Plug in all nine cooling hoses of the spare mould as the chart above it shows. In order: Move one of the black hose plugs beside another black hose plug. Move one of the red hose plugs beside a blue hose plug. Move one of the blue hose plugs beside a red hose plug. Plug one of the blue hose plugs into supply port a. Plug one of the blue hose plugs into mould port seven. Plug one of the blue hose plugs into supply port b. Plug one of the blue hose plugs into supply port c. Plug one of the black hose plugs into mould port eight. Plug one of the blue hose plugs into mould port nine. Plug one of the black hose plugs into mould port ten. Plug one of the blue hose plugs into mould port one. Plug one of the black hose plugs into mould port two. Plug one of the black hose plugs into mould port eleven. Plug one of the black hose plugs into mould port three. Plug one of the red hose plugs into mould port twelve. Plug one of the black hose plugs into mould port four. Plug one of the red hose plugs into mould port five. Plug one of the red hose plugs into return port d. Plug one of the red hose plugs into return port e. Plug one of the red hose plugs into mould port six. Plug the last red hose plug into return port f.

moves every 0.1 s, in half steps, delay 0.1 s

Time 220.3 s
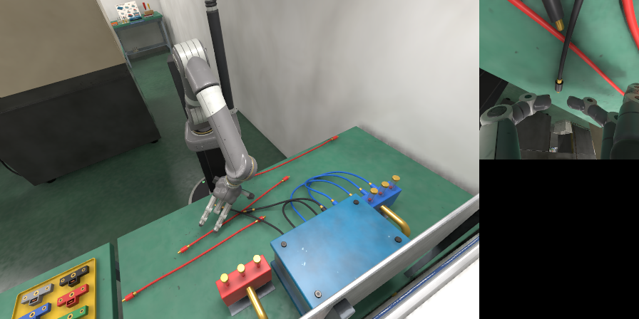C544 R453690387457589515467500406026t500475657i530622659m500524660r470624657e449562441

R496540501
R498544501
R498538501
R499534503
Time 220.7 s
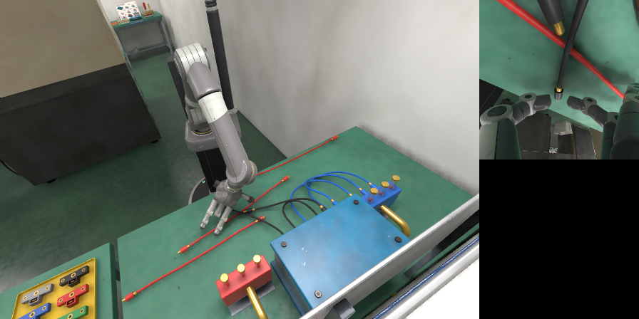C544 R452696387457589515467500406026t500475657i530622659m500524660r470624657e450564437

R500528500i500502498
R500522500502500499500t500504501m500496500
Rt500505501m500495500
Rm500495500
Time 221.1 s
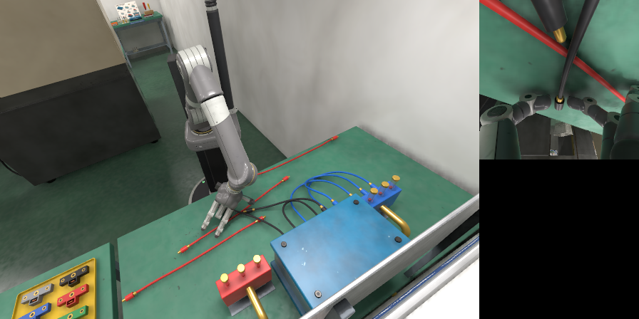C544 R452701388457589512466496406025t500475658i530625656m500523660r470624657e452565436

Rt500503500m500495500
Rt500503500m500495500
Rm500495500
Rt500501499m500495497r500500501
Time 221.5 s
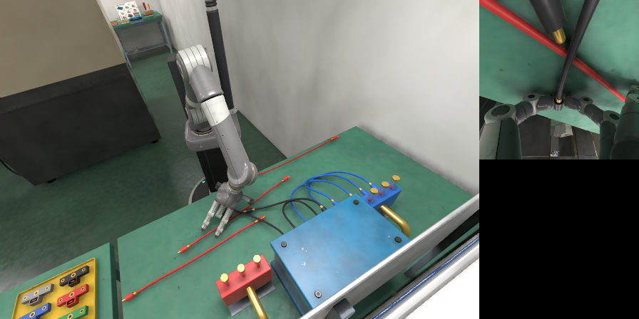C544 R452702387457590511466496406015t500479658i530625656m500517660r470624657e452565437

Rt500507496i500496504m500485491r500495504
Rt500514491i500492507m500476483r500493506
Rt500516490i500489509m500474482r500492506
R497510499t500518490i500491508m500473483r500492506
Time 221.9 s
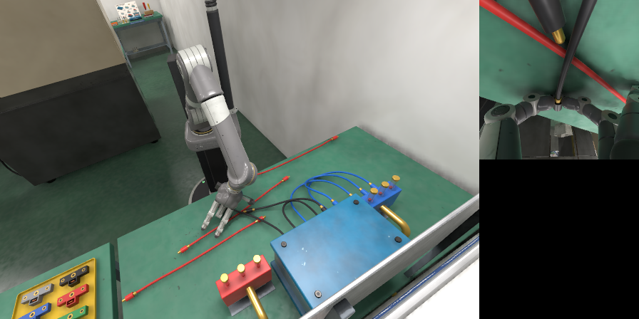C544 R452702387457590511466495406011t500480657i530625656m500514659r470621660e452565437

Ri500492507r500492506
Rr500492505
Ri500490508r500492505
Rr500492505
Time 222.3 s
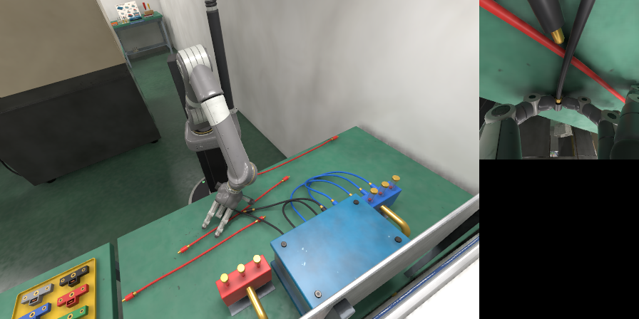C544 R452702387457590511466495406010t500481657i530624657m500514660r470611667e452565437

R498506501r500492505
R500484500513496500500i500493506r500492505
R506458500511492501500i500493506r500491504
R522434497506482500500i500492506
